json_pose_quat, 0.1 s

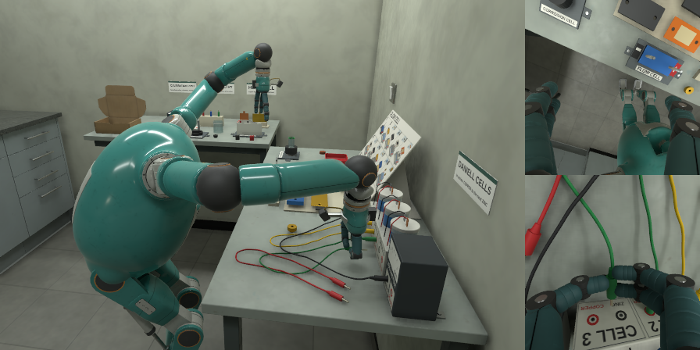R 505 -467 38, 11 19 -98, 24 95 21, 3, tips 0 -12 129, 12 7 129, -12 9 130. L 438 249 242, -1 0 -100, 0 -100 0, 126, tips 0 75 145, 12 -74 147, -12 -74 147. Base. Camera 123 -1148 535, 21 91 -37, 98 -22 0
{"right": {"position": [0.505, -0.467, 0.038], "rotation": [0.043, 0.126, 0.986, 0.099], "gripper": 0.003, "thumb": [0.000, -0.012, 0.129], "index": [0.012, 0.007, 0.129], "middle": [-0.012, 0.009, 0.130]}, "left": {"position": [0.438, 0.249, 0.242], "rotation": [0.002, -1.000, 0.000, 0.003], "gripper": 0.126, "thumb": [0.000, 0.075, 0.145], "index": [0.012, -0.074, 0.147], "middle": [-0.012, -0.074, 0.147]}, "base": [0.000, 0.000, 0.000]}

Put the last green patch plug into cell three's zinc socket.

{"right": {"position": [0.522, -0.453, 0.034], "rotation": [0.050, 0.148, 0.980, 0.125], "gripper": 0.000, "thumb": [0.000, 0.008, 0.114], "index": [0.012, -0.008, 0.120], "middle": [-0.012, -0.010, 0.119]}}
